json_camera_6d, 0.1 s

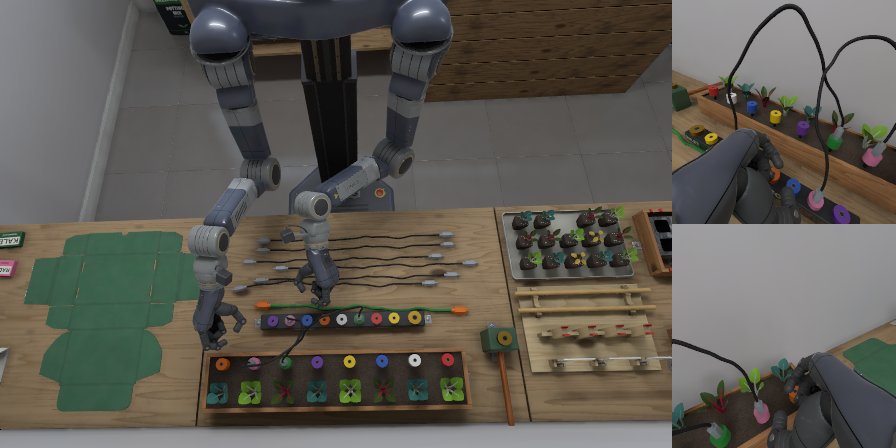R -236 261 939, 51 70 50, -69 68 -24, 13, tips 17 27 107, 18 66 108, 6 43 74, -10 40 66, -21 39 60. L -73 185 1028, -44 74 51, -71 -64 30, 13, tips 17 -27 106, 17 -67 108, 6 -44 74, -10 -40 66, -21 -39 59. Base. Camera 1143, -5 -37 -93
{"right": {"position": [-0.236, 0.261, 0.939], "rotation": [0.511, 0.225, -0.830, -0.691, 0.682, -0.240], "gripper": 0.013, "thumb": [0.017, 0.027, 0.107], "index": [0.018, 0.066, 0.108], "middle": [0.006, 0.043, 0.074], "ring": [-0.010, 0.040, 0.066], "little": [-0.021, 0.039, 0.060]}, "left": {"position": [-0.073, 0.185, 1.028], "rotation": [-0.545, 0.236, -0.805, -0.713, -0.636, 0.297], "gripper": 0.013, "thumb": [0.017, -0.027, 0.106], "index": [0.017, -0.067, 0.108], "middle": [0.006, -0.044, 0.074], "ring": [-0.010, -0.040, 0.066], "little": [-0.021, -0.039, 0.059]}, "base": [0.000, 0.000, 0.000]}

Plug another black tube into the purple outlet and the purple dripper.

{"right": {"position": [-0.239, 0.222, 0.958], "rotation": [0.607, 0.270, -0.747, -0.644, 0.718, -0.264], "gripper": 0.013, "thumb": [0.017, 0.027, 0.107], "index": [0.018, 0.066, 0.108], "middle": [0.007, 0.043, 0.075], "ring": [-0.010, 0.040, 0.066], "little": [-0.022, 0.039, 0.059]}, "left": {"position": [-0.027, 0.160, 1.036], "rotation": [-0.605, 0.257, -0.753, -0.680, -0.659, 0.322], "gripper": 0.014, "thumb": [0.017, -0.027, 0.106], "index": [0.017, -0.068, 0.108], "middle": [0.006, -0.044, 0.075], "ring": [-0.010, -0.040, 0.066], "little": [-0.021, -0.039, 0.060]}, "base": [0.000, 0.000, 0.000]}
